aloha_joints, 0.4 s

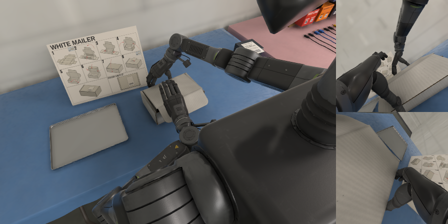R joints 71 -3 -48 25 78 -70 -81, 624 6 823, 12 0 -99, -4 100 -1, 90, tips 13 -6 124, 19 99 125, 4 99 125, -12 100 122, -27 100 105. L joints 24 25 -70 119 -55 -70 78, 441 20 882, 77 -9 -63, -62 6 -78, 96, tips 16 38 104, 21 -129 107, 4 -130 108, -13 -131 104, -30 -124 84. Torso joints 284. Base. Camera -39 228 1454, 59 -22 -77, -41 -91 -6
[0.425, 0.444, -1.226, 2.082, -0.952, -1.228, 1.357, 1.00, 0.016, 0.038, 0.104, 0.021, -0.129, 0.107, 0.004, -0.130, 0.108, -0.013, -0.131, 0.104, -0.030, -0.124, 0.084, 1.241, -0.046, -0.845, 0.437, 1.358, -1.228, -1.412, 0.94, 0.013, -0.006, 0.124, 0.019, 0.099, 0.125, 0.004, 0.099, 0.125, -0.012, 0.100, 0.122, -0.027, 0.100, 0.105, 0.284, 0.000, 0.000, 0.000]

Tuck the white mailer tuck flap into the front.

[0.472, 0.432, -1.185, 2.062, -0.892, -1.207, 1.330, 1.00, 0.014, 0.041, 0.100, 0.021, -0.129, 0.107, 0.004, -0.130, 0.108, -0.013, -0.131, 0.104, -0.031, -0.125, 0.083, 1.234, -0.041, -0.847, 0.456, 1.357, -1.231, -1.408, 0.94, 0.016, -0.006, 0.124, 0.023, 0.099, 0.125, 0.004, 0.099, 0.125, -0.012, 0.099, 0.122, -0.028, 0.099, 0.105, 0.284, 0.000, 0.000, 0.000]
